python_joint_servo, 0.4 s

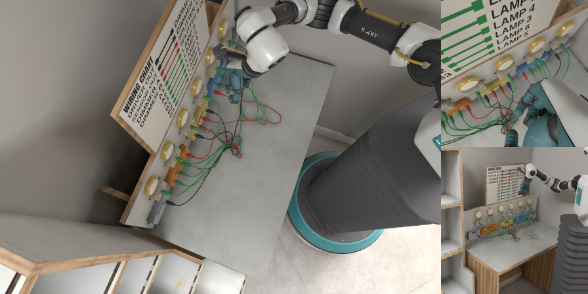R joints 27 68 108 -122 110 -54, 426 -403 1178, 48 35 -81, -18 -86 -48, 10, tips 17 29 107, 17 65 108, 6 43 74, -10 40 67, -21 39 60. Torso joints 449. Base. Camera 581 -51 1985, -8 -28 -96, -89 46 -6
arm.servo_j([0.464, 1.191, 1.886, -2.132, 1.918, -0.951])
arm.gripper.move(0.010)
arm.move_thumb(0.017, 0.029, 0.107)
arm.move_index(0.017, 0.065, 0.108)
arm.move_middle(0.006, 0.043, 0.074)
arm.move_ring(-0.010, 0.040, 0.067)
arm.move_little(-0.021, 0.039, 0.060)
torso.move(0.449)
base.move(0.000, 0.000, 0.000)

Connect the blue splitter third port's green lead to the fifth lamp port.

finish()
